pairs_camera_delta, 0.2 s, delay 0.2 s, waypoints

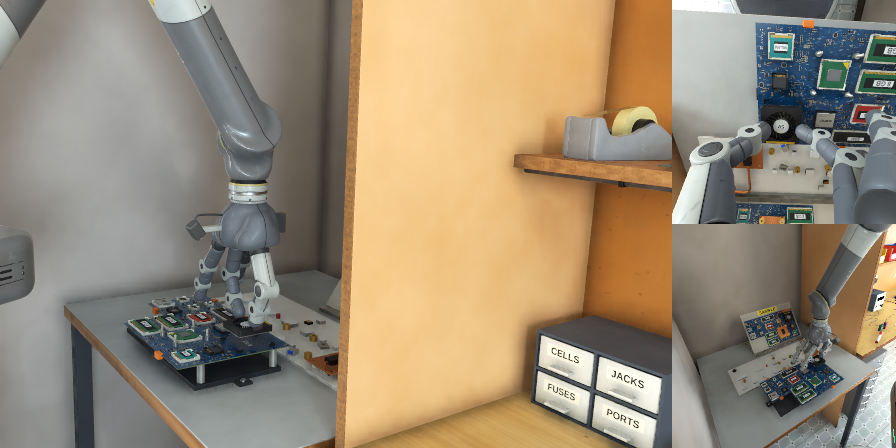R -142 136 1088, -4 98 18, -58 -17 80, 33, tips 0 -30 176, 30 110 168, 0 26 178, -30 111 167. Base. Camera 437, 4 -98 -18

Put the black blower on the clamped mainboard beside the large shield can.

position x=-1 y=+12 z=+4 rotation rx=-0.1 ry=+0.1 rz=+0.1 grip=-15 thumb thumb_x=+0 thumb_y=+3 thumb_z=-1 index index_x=+0 index_y=+0 index_z=+0 middle middle_x=+0 middle_y=-6 middle_z=-1 ring ring_x=+0 ring_y=+0 ring_z=+0 | base forward=+0 left=+0 turn_left=+0.0
